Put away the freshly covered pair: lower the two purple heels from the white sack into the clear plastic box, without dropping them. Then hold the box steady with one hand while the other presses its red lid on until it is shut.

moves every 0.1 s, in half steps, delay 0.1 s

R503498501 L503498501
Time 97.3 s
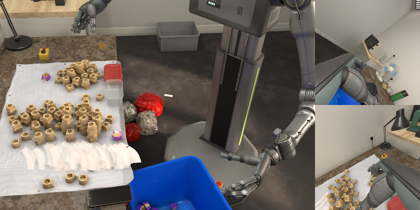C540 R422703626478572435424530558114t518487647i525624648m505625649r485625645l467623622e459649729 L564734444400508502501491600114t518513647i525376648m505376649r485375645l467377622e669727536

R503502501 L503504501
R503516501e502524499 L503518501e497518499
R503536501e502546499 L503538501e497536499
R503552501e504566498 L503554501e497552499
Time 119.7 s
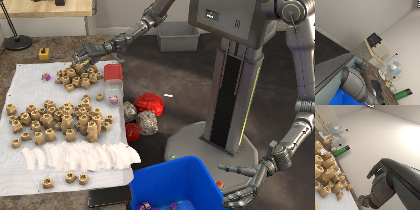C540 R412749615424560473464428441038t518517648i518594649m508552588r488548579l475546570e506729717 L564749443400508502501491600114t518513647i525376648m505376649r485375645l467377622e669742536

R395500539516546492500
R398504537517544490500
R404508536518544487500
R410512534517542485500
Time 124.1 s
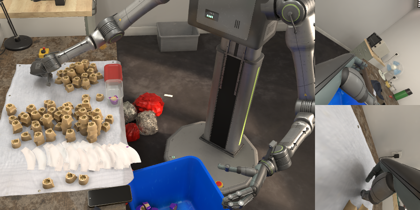C540 R360787649512577563402500518015t518532648i518578649m508552588r488548579l475546570e452715647 L564749443400508502501491600114t518513647i525376648m505376649r485375645l467377622e670742536

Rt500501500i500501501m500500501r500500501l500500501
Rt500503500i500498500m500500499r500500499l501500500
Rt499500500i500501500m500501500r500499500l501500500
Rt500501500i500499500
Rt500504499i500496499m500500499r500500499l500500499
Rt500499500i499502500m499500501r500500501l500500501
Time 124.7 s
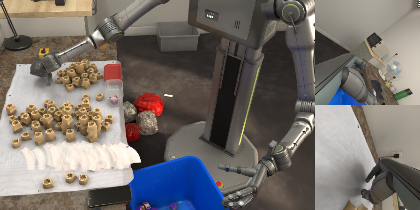C540 R360787649512577563402500518011t518535648i519576649m508552588r488547578l475546570e452715647 L564749443400508502501491600114t518513647i525376648m505376649r485375645l467377622e670742536

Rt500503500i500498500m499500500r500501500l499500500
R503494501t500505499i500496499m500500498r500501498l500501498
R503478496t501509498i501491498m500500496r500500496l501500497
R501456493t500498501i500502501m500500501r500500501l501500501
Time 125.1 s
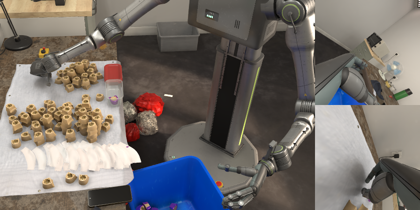C540 R360787649512577563402500518006t518538647i519574648m507552587r488548578l474547570e452715647 L564749443400508502501491600114t518513647i525376648m505376649r485375645l467377622e670742536

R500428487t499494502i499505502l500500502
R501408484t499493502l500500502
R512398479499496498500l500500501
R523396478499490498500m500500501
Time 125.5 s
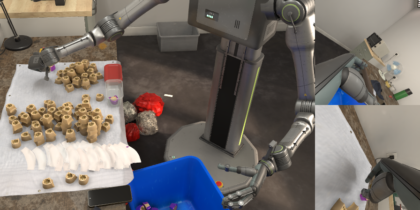C540 R359775646511577563402500518010t518536648i518576649m507552588r488548578l475547571e452714652 L564749444400508502501491600114t518513647i525376648m505376649r485375645l467377622e670742536

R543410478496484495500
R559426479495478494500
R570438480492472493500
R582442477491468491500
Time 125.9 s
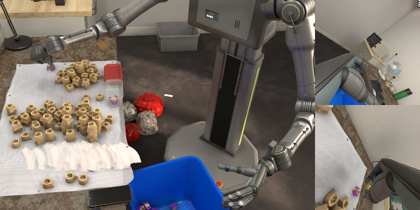C540 R366760642506578562400502507010t518536648i518576650m507552588r488548578l475547571e453716663 L564749444400508502501491600114t518513647i525376648m505376649r485375645l467377622e670742536

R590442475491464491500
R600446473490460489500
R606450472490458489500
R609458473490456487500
